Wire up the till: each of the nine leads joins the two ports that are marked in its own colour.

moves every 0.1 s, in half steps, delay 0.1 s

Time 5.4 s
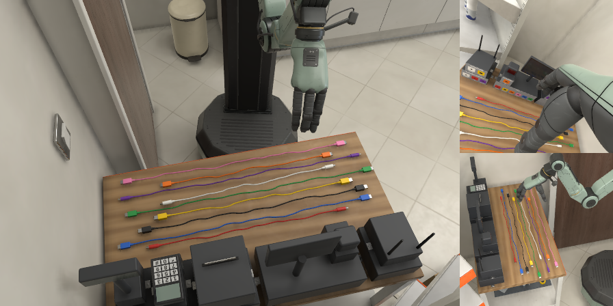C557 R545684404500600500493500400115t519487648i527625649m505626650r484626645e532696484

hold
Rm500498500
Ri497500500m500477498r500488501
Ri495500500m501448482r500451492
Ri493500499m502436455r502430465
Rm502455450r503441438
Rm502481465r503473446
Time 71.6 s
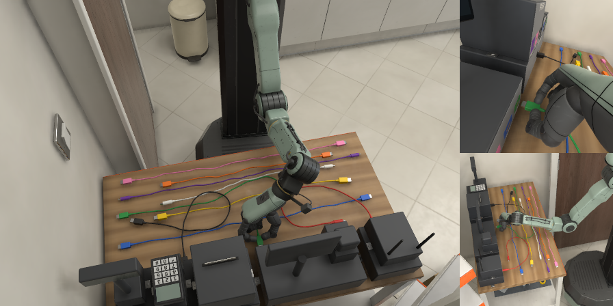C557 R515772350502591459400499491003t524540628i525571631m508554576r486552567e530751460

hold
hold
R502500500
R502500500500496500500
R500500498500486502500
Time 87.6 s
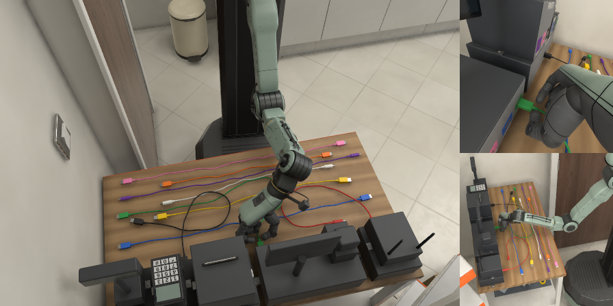C557 R515773350508591460402500480007t522537629i524576630m508552589r487548580e528752462

R520454545500486500500
R540450549500474500500
R552458546500466500500
R557466538500464500500
R559474532502464500500
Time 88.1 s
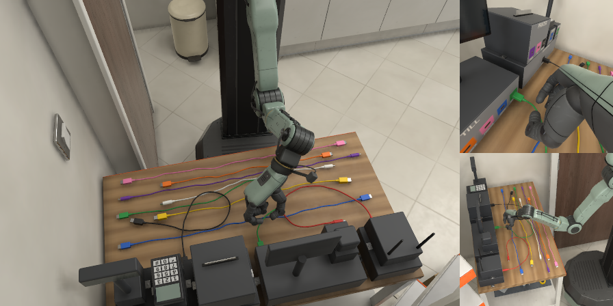C557 R523761361515591461407500464008t523537629i523576630m508552589r487548580e528757469

R561480526502464500500
R559484522500464500500
R557488522500464500500
R557492520500466498500
R557492518500466498500
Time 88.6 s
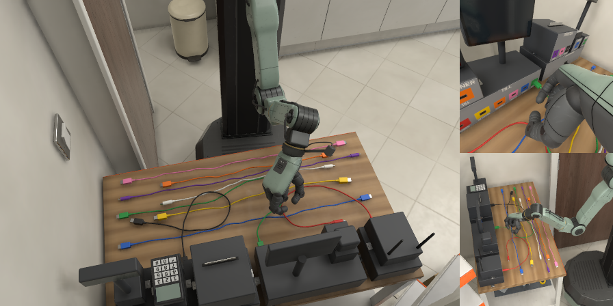C557 R540756369526592469424499435008t523536629i523576630m508552589r487548580e530759475

R557494516500464500500
R555496516502464500500
R555498514502464498500
R555498514500464498500
R557502514500466498500
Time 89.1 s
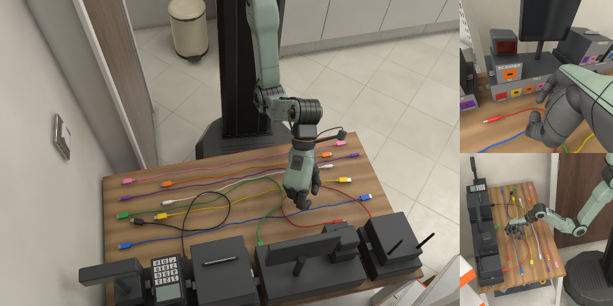C557 R556755374535592480450500413008t523536629i523576630m508552589r487548580e531760476

R557504514500466498500
R559506514500464500500
R558506512500464500500
R560510512500466498500
R562514512500466498500
